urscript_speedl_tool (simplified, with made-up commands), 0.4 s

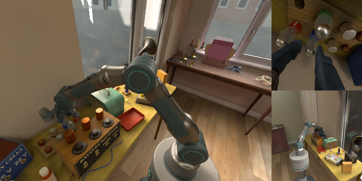R -390 586 495, -41 89 19, -43 0 -90, 43. Base. Camera 1645, 5 56 83, 100 -9 0

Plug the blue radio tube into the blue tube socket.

speedl(in_tool([0.001, 0.000, -0.002, 0.00, 0.00, 0.00]), a=5)
rq_move(255)
set_base([0.000, 0.000, 0.000])
